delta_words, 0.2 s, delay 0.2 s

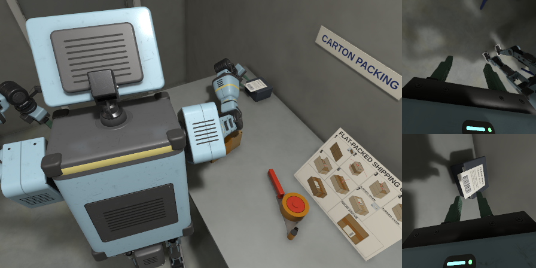R 262 929 1182, 64 69 34, 62 -72 29, 34. L -623 838 756, 9 98 18, 88 0 -47, 70. Base. Camera 1066, 2 76 65, 100 -2 0

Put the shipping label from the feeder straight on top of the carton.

R left 1 down 4 away 1 tipright 2 L right 0 B500500500
